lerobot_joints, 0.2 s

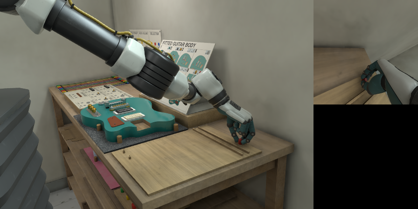R joints -4 54 59 21 -75 106, 213 -747 865, 0 0 -100, -50 -87 0, 4, tips 16 39 123, 24 56 125, 6 61 125, -10 43 56, -22 42 52. Torso joints 457. Base. Camera -605 -383 1272, 95 -11 -30, -14 -99 -7
{"j1.pos": -4.1, "j2.pos": 53.9, "j3.pos": 59.0, "j4.pos": 21.4, "j5.pos": -75.1, "j6.pos": 105.9, "grip.pos": 4, "thumb_x.pos": 15.6, "thumb_y.pos": 39.5, "thumb_z.pos": 123.3, "index_x.pos": 23.7, "index_y.pos": 55.8, "index_z.pos": 124.7, "middle_x.pos": 6.2, "middle_y.pos": 60.7, "middle_z.pos": 124.8, "ring_x.pos": -10.5, "ring_y.pos": 43.0, "ring_z.pos": 56.4, "little_x.pos": -21.6, "little_y.pos": 41.7, "little_z.pos": 51.6, "t1.pos": 456.7, "forward.pos": 0.0, "left.pos": 0.0, "turn_left.pos": 0.0}

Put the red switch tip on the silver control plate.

{"j1.pos": -4.1, "j2.pos": 53.9, "j3.pos": 59.0, "j4.pos": 21.4, "j5.pos": -75.1, "j6.pos": 105.9, "grip.pos": 0, "thumb_x.pos": 15.6, "thumb_y.pos": 46.4, "thumb_z.pos": 120.9, "index_x.pos": 22.4, "index_y.pos": 52.9, "index_z.pos": 123.4, "middle_x.pos": 6.1, "middle_y.pos": 55.6, "middle_z.pos": 122.9, "ring_x.pos": -10.6, "ring_y.pos": 43.0, "ring_z.pos": 56.4, "little_x.pos": -21.6, "little_y.pos": 41.7, "little_z.pos": 50.6, "t1.pos": 456.7, "forward.pos": 0.0, "left.pos": -0.1, "turn_left.pos": 0.0}
